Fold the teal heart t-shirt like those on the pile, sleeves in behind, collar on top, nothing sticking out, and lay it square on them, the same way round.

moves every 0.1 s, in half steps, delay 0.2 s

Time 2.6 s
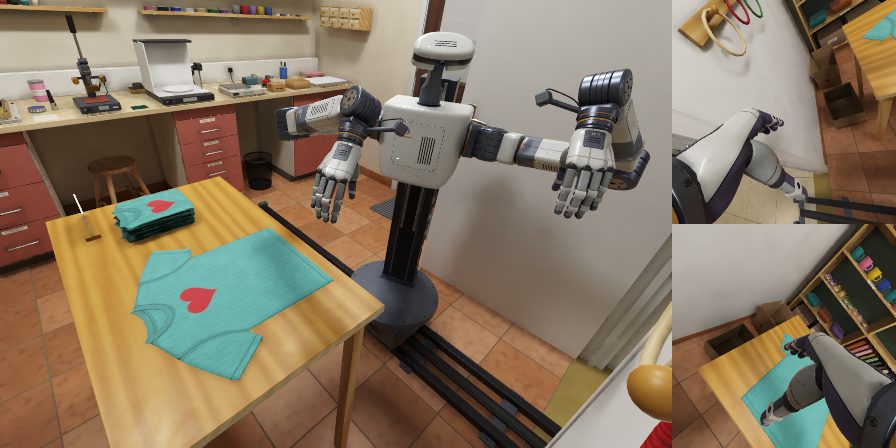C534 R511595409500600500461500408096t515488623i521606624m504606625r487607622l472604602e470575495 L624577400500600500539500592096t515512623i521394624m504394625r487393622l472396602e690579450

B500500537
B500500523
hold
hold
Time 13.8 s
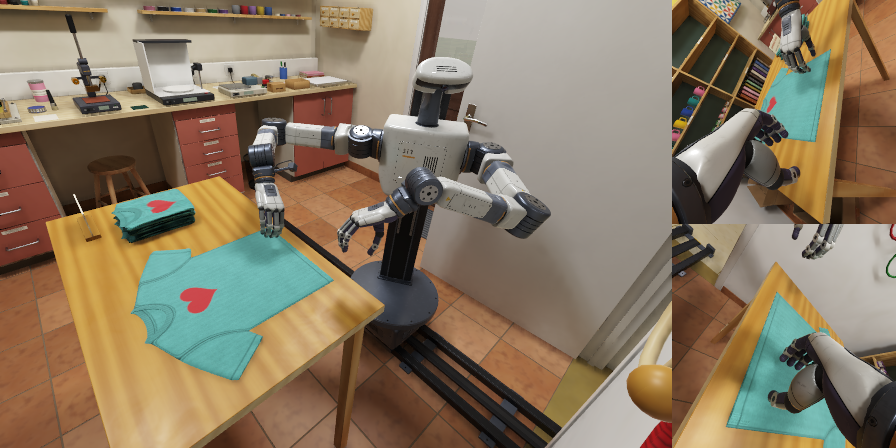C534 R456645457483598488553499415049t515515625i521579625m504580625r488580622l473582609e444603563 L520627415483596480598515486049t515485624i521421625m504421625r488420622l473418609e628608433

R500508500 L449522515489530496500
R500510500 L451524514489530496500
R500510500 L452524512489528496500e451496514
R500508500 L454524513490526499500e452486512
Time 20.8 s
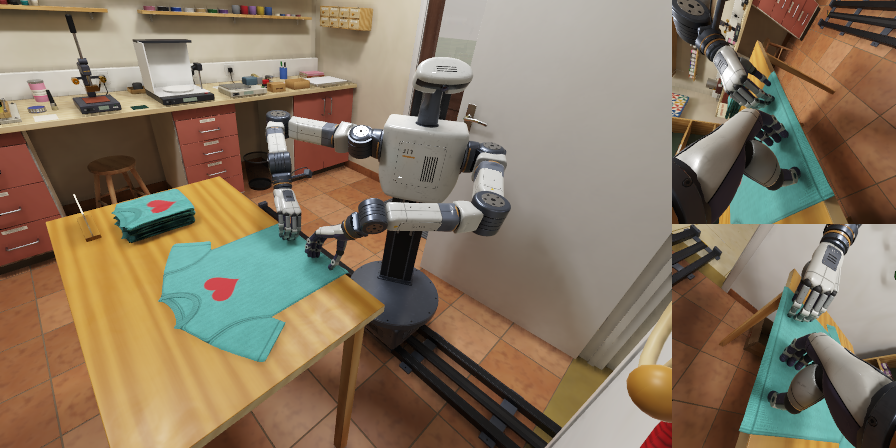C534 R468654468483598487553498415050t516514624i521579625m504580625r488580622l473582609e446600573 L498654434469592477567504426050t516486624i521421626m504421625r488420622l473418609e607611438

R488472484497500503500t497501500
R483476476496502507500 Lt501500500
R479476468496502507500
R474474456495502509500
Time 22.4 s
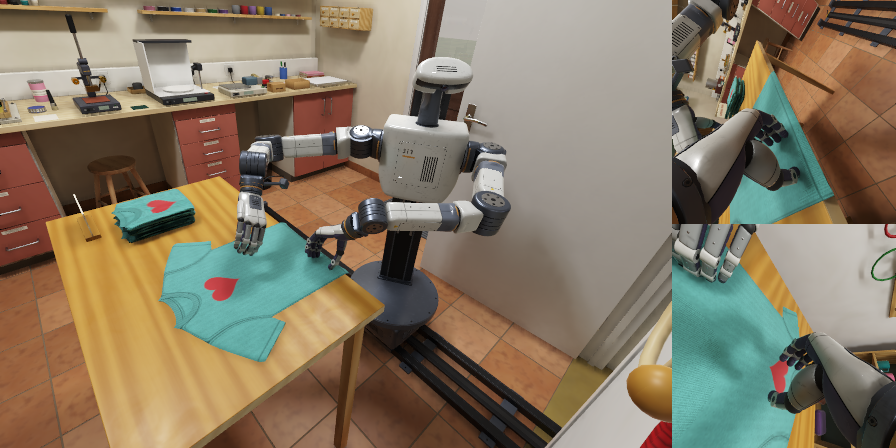C534 R444639426462590477550499413050t515515624i521579625m504580625r488580622l473582609e443612536 L498654434470593477567504426050t515486624i521421625m504421625r488420622l473418609e607611438

R482510419491502510500e519504433
R484510419491502508500
R485510422491502508500
R488512427493502508500
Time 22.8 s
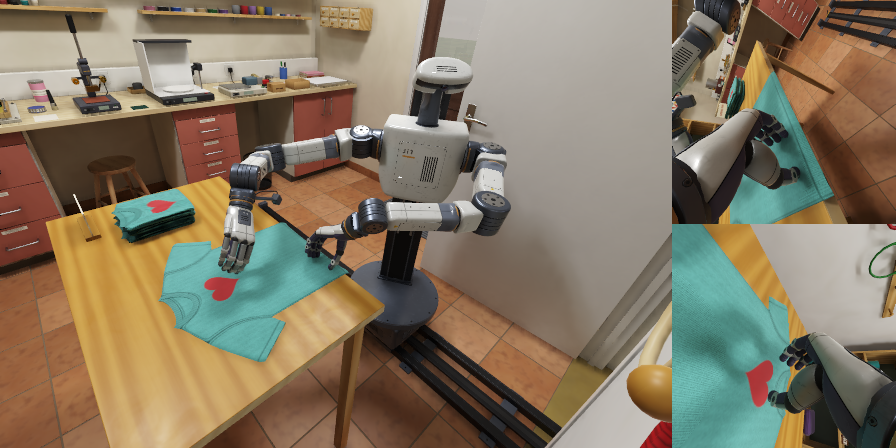C534 R439640408457586473549497413050t515515624i521579625m504580625r488580622l473582609e447614521 L498654434470593477567504426050t515486625i521421626m504421625r488420622l473418609e607611438

R489514429493502508500
R488514433493500508500
R488514438492500506500
R488514446494502506500
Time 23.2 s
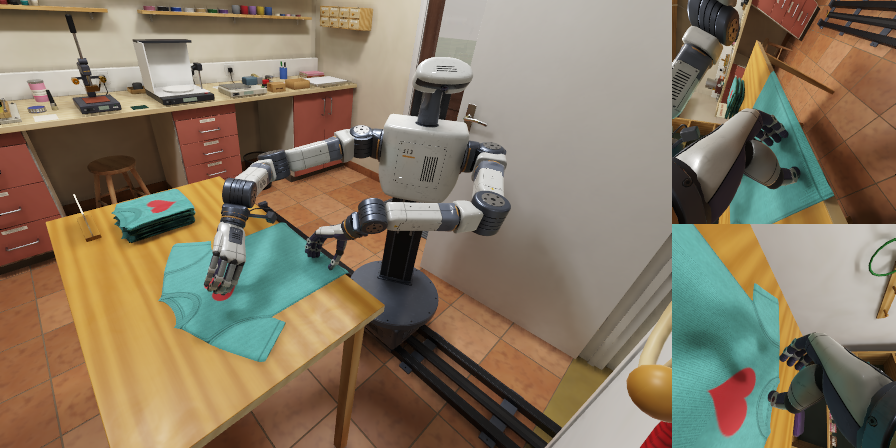C534 R436642392452582470547496412050t515515624i521579625m504580625r488580622l473582609e453615507 L498654434470593477567504426050t515486625i521421626m504421625r488420622l473418609e607611438

R490518453496502505500
R493524458497500503500 Lt500501499
R491532462
R493536468
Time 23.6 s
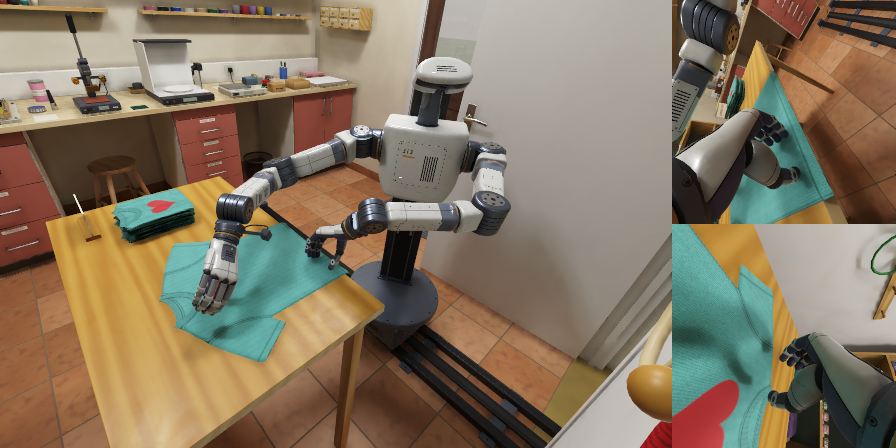C534 R433646381448579468547495412050t515515624i521579625m504580625r488580622l473582609e460616496 L498654434470593477567504426050t515486625i521421626m504421625r488420622l473418609e607611438

R495532475
R497518484
R497506495 Li500500499
Lt501500501
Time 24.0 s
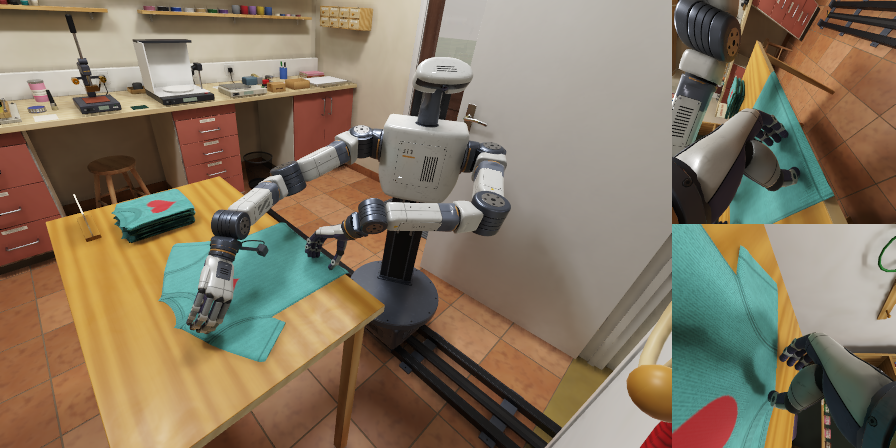C534 R432652374448579467547494412050t515515624i521579625m504580625r488580622l473582609e467617487 L498654434470593477567504426050t515486624i521421626m504421625r488420622l473418609e607611438

hold
hold
hold
Li501500501
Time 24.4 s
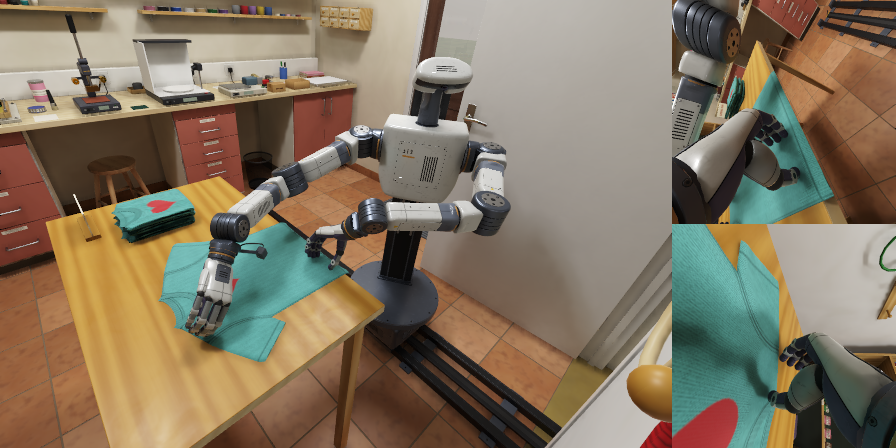C534 R432653373448578466547494412050t515515624i521579625m504580625r488580622l473582609e468617487 L498654434470593477567504426050t515486624i521421625m504421625r488420622l473418609e607611438

R498504499
hold
R501502498
hold
hold
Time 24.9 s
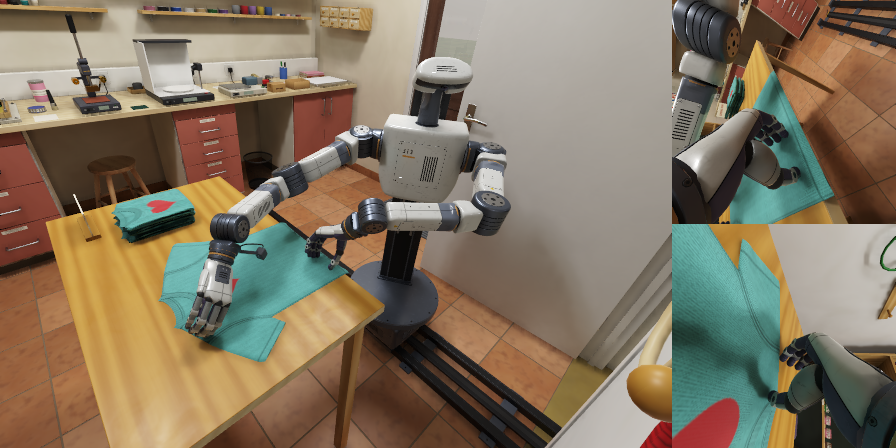C534 R431653373448578467547494412050t515515624i521579625m504580625r488580622l473582609e468617487 L498654434470593477567504426050t515486625i521421625m504421625r488420622l473418609e607611438

R503500505500496500500
R506502508500492500500
R505504510500492500500
R504504506500492500500
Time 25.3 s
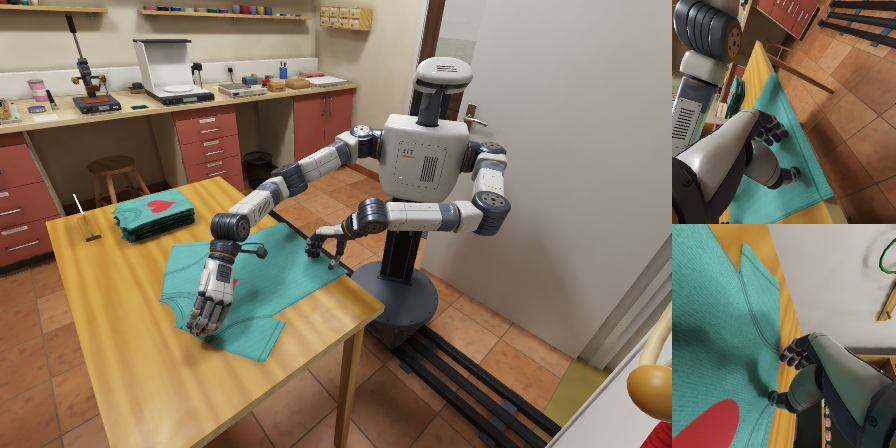C534 R432653374448578465549494413050t515515624i521579625m504580625r488580622l473582609e468618487 L498654434470593477567504426050t515486625i521421625m504421625r488420622l473418609e607611438

R501504503500494500500
R500506500 Li499500500
R500506500
R500506500
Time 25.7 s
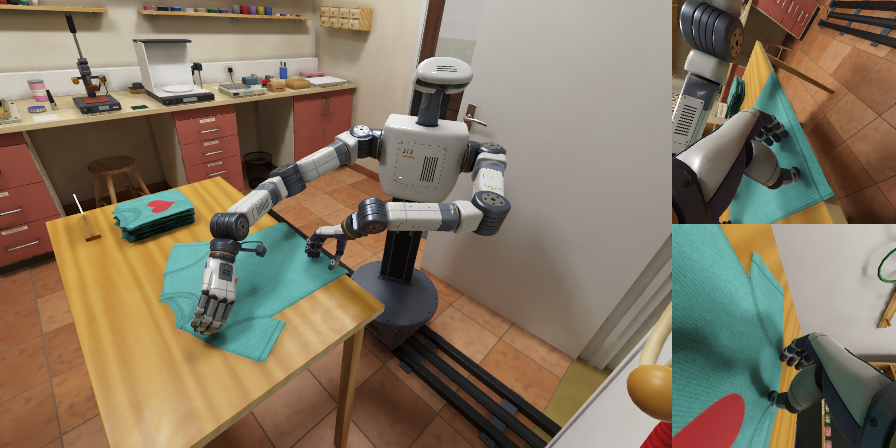C534 R433654375450578463553494416050t515515624i521579625m504580625r488580622l473582609e466619489 L498654434470593477567504426050t515486625i521421625m504421625r488420622l473418609e607611438

Lt500500499
R498504499 Li501500500
hold
Rt500499500i499500500
hold
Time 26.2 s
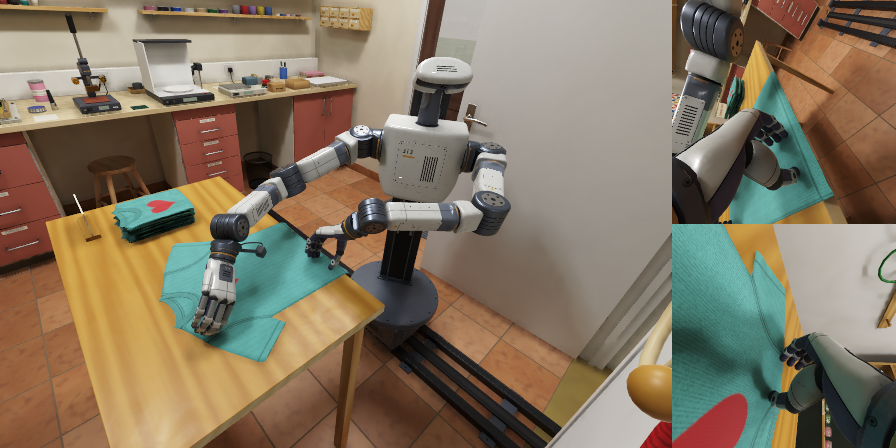C534 R433654375450578463553494416050t515515624i521579625m504580625r488580622l473582609e466619489 L498654434470593477567504426050t515486624i520421625m504421625r488420622l473418609e607611438

Rt500505500i500495500m500495500r500495500l500495500 Lt500495501i501505500m500505500r500505500l500505500
hold
Ri500495500m500495500r500495500l500496500 Li500505500m500505500r500505500l500504500
R501502498499500497500t501504500i500495500m500495500r500495500l500496500 Lt500496500i500505500m500505500r500505500l500505500
Rt501504500i500495500m500495500r500495500l500495500 Lt500495500i500505500m500505500r500505500
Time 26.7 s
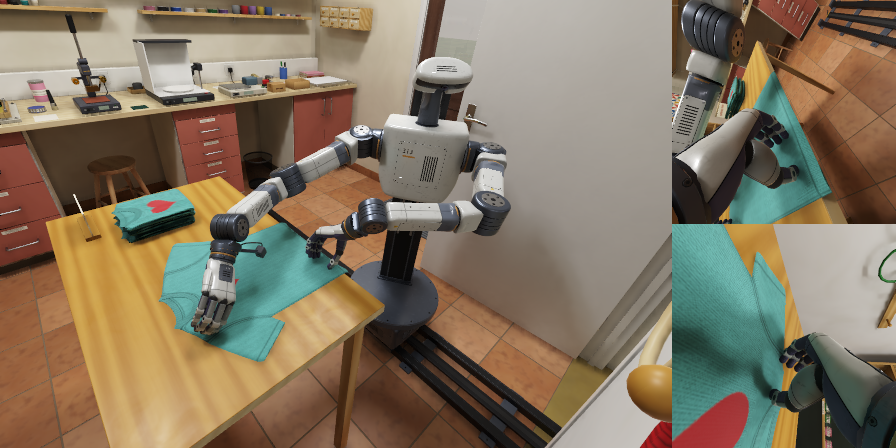C534 R433654375450578463553494416042t514518624i521576625m504575625r488575622l473577609e466619489 L498654434469593477567504426043t515482625i521423625m504425625r488424622l472423609e607611438

R498504499t501504500i500495500m500495500r500495500 L499506497500500500500i500505500m500505500r500505500l500505500
R498504499498500499500t501505500i500495500m500495500r500495500l500495500 L501506496502500501500t501495500i500505500m500505500r500505500l500505500
Rt500505500i500495500m500495500r500495500l500495500 L501506496t501495500i500505500m500505500r500505500l500505500
R500504500499500497500t500505500i500495500m500495500r500495500l500495500 Lt501495500i500506500m500505500r500505500l500505500
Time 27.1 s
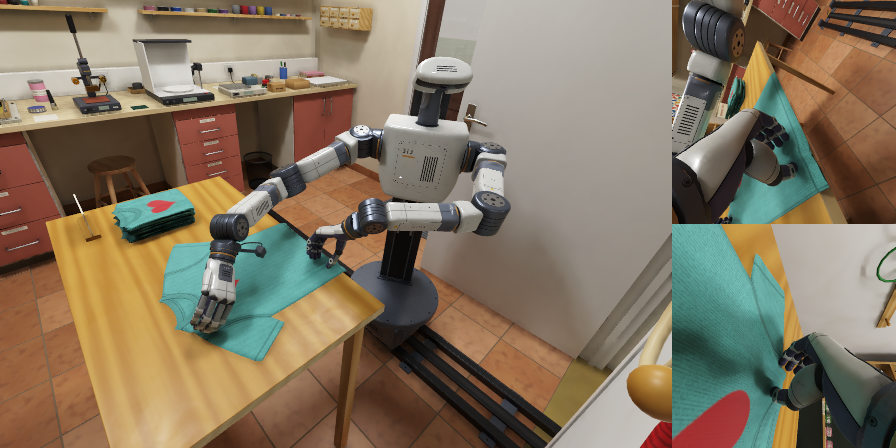C534 R433654375451578462553493416033t515521625i521570625m504569625r488569622l473572609e466620489 L498654434469592478567505426034t514478625i521427626m504431625r488430622l472428609e607612438

R498504499497500497500t501506500i500495500m500495500r500495500l500495500 L499506497500500500500t501494500i501506500m500505500r500505500l500505500
Rt501506500i500494500m500495500r500495500l500495500 L499506497502500501500t501494500i501506500m500505500r500505500l500505500
R498504499496500499500t501506500i500494500m500495500r500495500l500495500 Lt501494500i500507500m500505500r500505500l500506500
R498506499495500496500t501506500i501494500m500495500r500495500l500495500 L501508498502500501500t500494500i500507500m500505500r500505500l500506500
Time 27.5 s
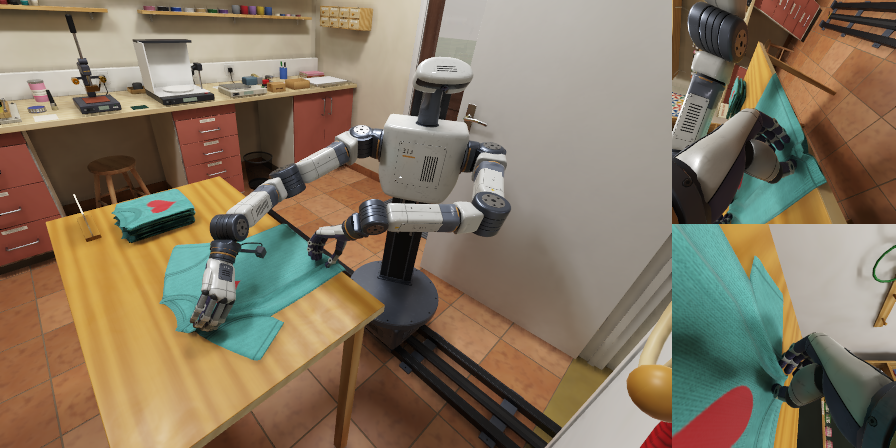C534 R433654375452578460553490416022t514527625i521565626m504563625r488563622l473566609e466620490 L498654434468592479567506426022t515472625i521432626m504438625r488437622l472435609e607612438

R498506499495500496500t501506500i501494500m500495500r500494500l500495500 L501508498503500503500t500494500i500508499m500505500r500505500l500506500
R498506499495500496500t501506500i500493500m500495500r500494500l500495500 Lt500494500i500509499m500505500r500505500l500506500
R498506499497500497500t500507499i500493499m500495500r500494500l500495500 L501508496504500501500t501494499i500508499m500505500r500506500l500506500
Rt500507500i500492499m500495500r500494500l500495500 Lt501493500i500507500m500505500r500506500l501506500
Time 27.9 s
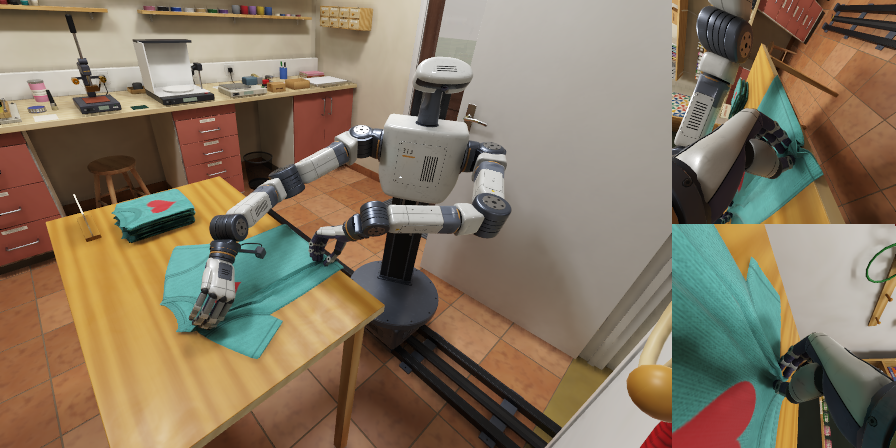C534 R433654375453578458553486416009t515533625i521559626m504556625r488556622l473559609e465622491 L498654434467592481567509426010t514466625i521439626m504444625r488443622l472442609e608613438

Rt500507500i500492499m500495500r500494500l500495500 L499508496502500501500t501494500m500505500r500506500l501506500
R498508499500500500500t501507499i500492498m500494499l500495500 Lt501493500i501502499m500506500r500505500
Rt501512496i499492497m500497498l500495500 Lt501491499
Rt503528489i498484494m501492496 Lt501493498i500506498m500502498
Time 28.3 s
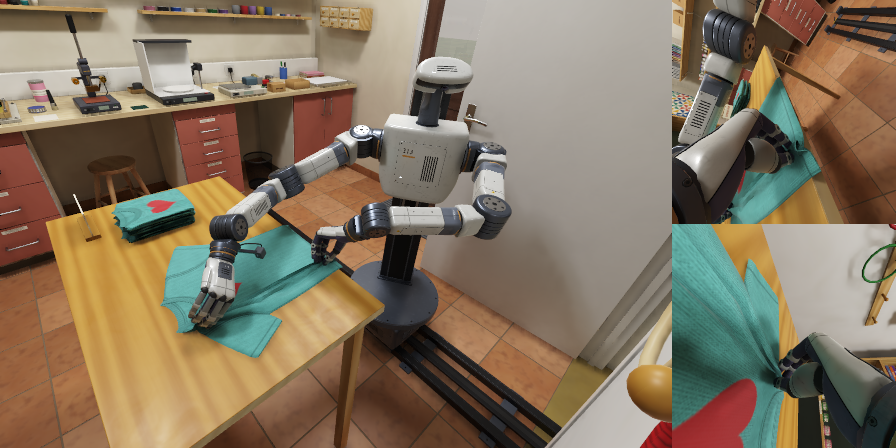C534 R433654375454577456553484416002t514536626i521554627m504552626r487549622l473553609e464622492 L498654434465592482567511426001t514462626i521443627m504449626r488450622l472450610e608614438

Rt506541478i497476489m501489493 Lt503480492i499515496m501506496
Rt507545474i498473487m501486492 Lt505466482i498523491m501511493
Lt507457474i498527487m502514492
Lm502514492
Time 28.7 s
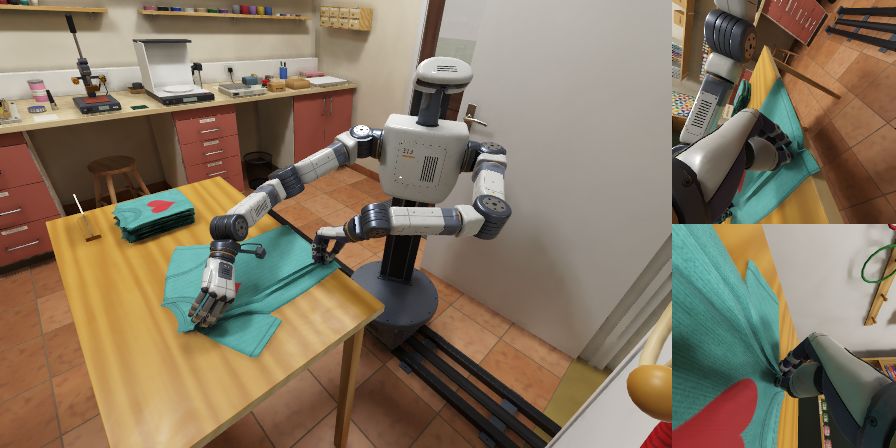C534 R433654375454577456553484417000t514538625i521553626m504552626r488547622l473549609e464623492 L498654434465592482567511426000t514459625i521444627m504449627r488453622l473451610e608614438

Lt507463477m502508495
hold
Lm500509495
hold
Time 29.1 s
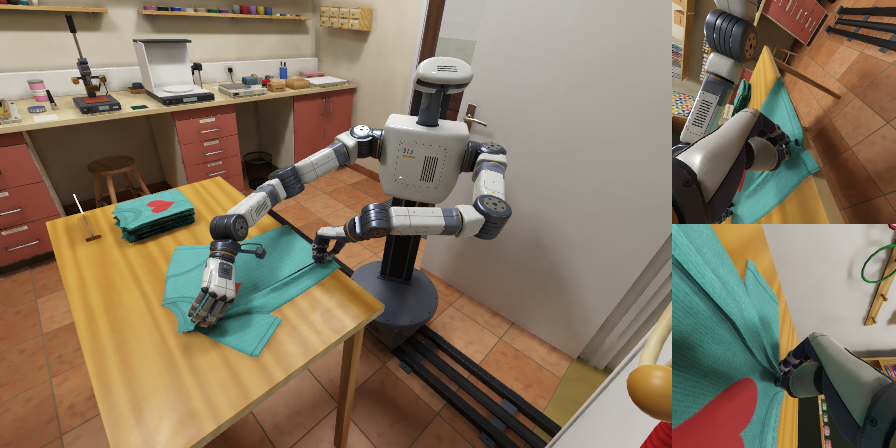C534 R433654375454577456553484417000t514538625i521553626m504552626r488547622l473549609e464623492 L498654434465592482567511426000t513454623i522444627m505454624r488453622l473451610e608614438

hold
R498502499 L500504500
R498496499 L500498500
R496490501 L497492501
R495482503 L497484503498500499500
R496476505501500503500 L496478505
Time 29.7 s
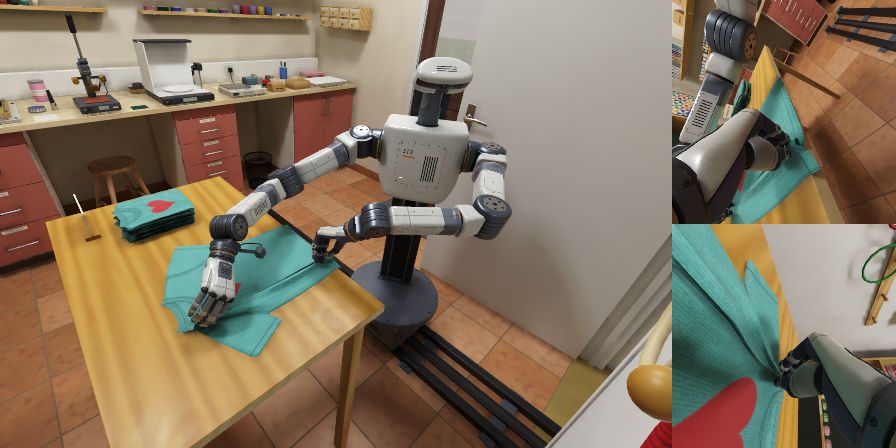C534 R433654375454578457553484416000t514538625i521553626m504553626r488547622l473549609e464622493 L498653434466592482567511426000t514454623i522443627m506454624r488453622l473451610e608614438

R496476505 L494478506496500501500
R494478506501500504500e489482507 L491478508e495476496
R491480508501500504500 L491478510496500501500e498470499
R491480510503500505500 L490480512e494470500
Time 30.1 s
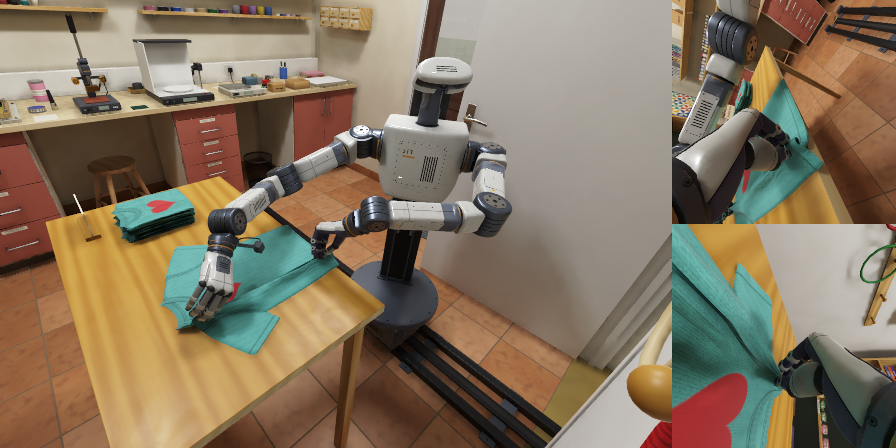C534 R432650376453577457553486416000t514538625i521553626m504553626r488547622l473549609e463620493 L497650435466592481567509426000t514454623i523444627m506454624r488453622l473451609e608612438

R491482510 L490482512498500499500e493474502
R491486510501500503500 L491486510498500499500e495480503
R491490510501502503500 L491488508
R494492506 L494494506498500499500
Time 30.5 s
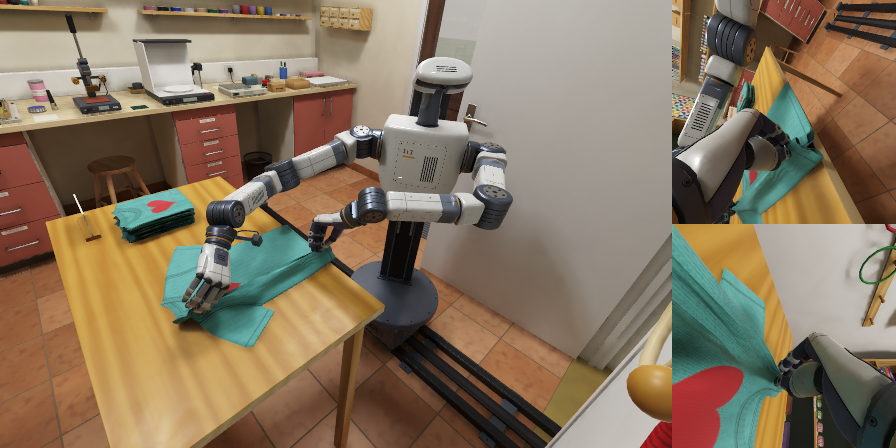C534 R430645378451576458553488416000t514538625i521553626m504553626r488547622l473549609e461618495 L495645437466591479567508426000t514454623i523444627m506454624r488453622l473451609e606606438

hold
hold
hold
hold
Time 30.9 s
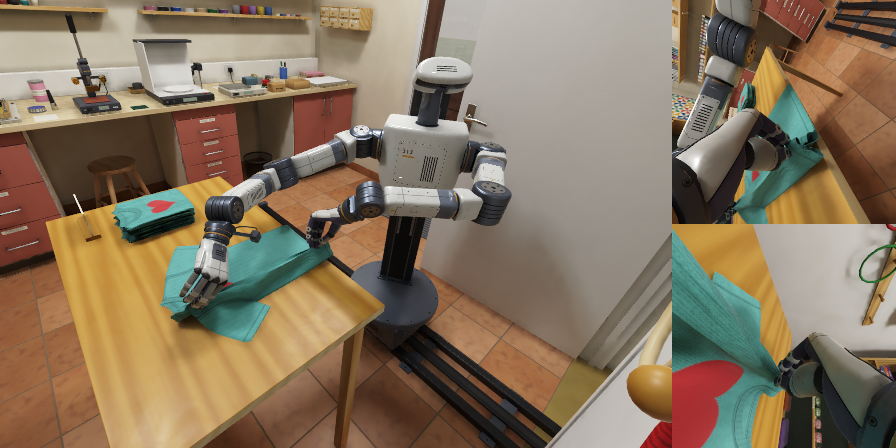C534 R429644379450576459553489416000t514538625i521553626m504553626r488547622l473549609e460617496 L494644438466591477567507426000t514454623i523444627m506454624r488453622l473451609e605604438

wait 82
R497494503501500503500 L496494505499500502500
R493486508 L493486510
R489480513501500503500 L489480513499500502500
R487478515503500505500 L488478517499500502500
